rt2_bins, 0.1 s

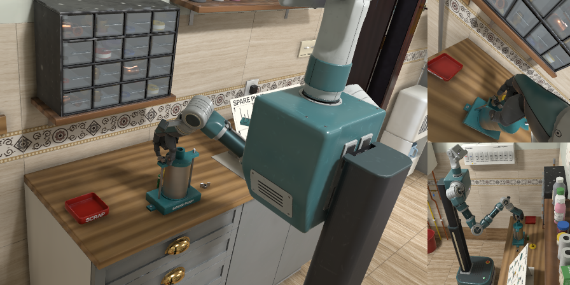R 539 -52 1033, 1 -1 -100, 100 0 1, 24, tips 15 19 125, 15 74 125, 7 44 74, -10 40 66, -21 40 59. Base. Camera -349 691 1721, 60 -65 -47, -66 -73 15

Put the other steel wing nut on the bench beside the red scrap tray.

0 128 128 128 128 128 128 203 128 130 128 128 126 128 128 128 128 128 128 128 128 128 128 128 128 128
